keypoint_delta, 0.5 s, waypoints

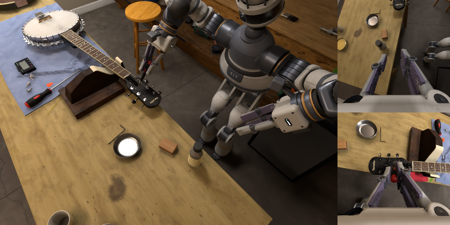R -80 501 561, -48 83 -28, -73 -21 65, 13. L 207 447 279, -51 83 23, 61 17 77, 35. Camera 670, 0 81 58, 100 0 0

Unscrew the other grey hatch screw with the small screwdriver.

R497509500488495506507500490 L500501500
